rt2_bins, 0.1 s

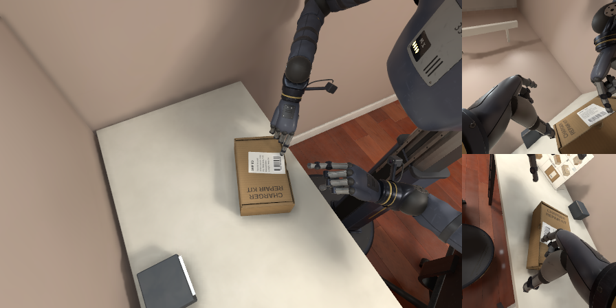R 332 -54 90, -2 -6 -100, 27 96 -7, 71, tips 15 -12 123, 15 105 124, 7 44 75, -10 40 66, -21 39 60. L 291 142 196, 85 -20 -49, -48 10 -87, 72, tips 15 12 123, 15 -106 124, 6 -44 74, -10 -41 66, -21 -39 60. Base. Camera 511 423 776, 0 -52 -85, -100 0 0

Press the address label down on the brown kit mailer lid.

0 128 128 128 128 128 128 64 128 128 128 128 128 128 128 128 128 128 128 128 128 128 128 128 128 128 128 128 128 64 128 128 128 128 128 128 128 128 128 128 128 128 128 128 128 128 128 128
